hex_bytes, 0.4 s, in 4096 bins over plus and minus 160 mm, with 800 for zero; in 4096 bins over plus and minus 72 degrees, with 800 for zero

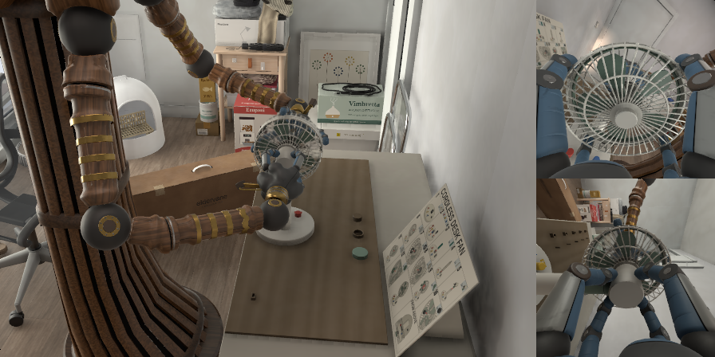R 48 829 1463, 13 2 99, 71 -71 -8, 50, tips 0 -33 178, 35 0 178, -1 36 178, -35 0 178. L 65 830 1576, -14 -1 -99, -18 -98 4, 195, tips 0 115 175, 114 1 175, 0 -113 176, -114 1 175. Base. Camera 1886, 0 52 86, 100 0 0

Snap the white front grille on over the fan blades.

7FB7FF873800800800D218007EA80F81880181980B81D81F7DA80281D7FA8068738008008000308007F48007F38158007FE7F3800800800800800800800
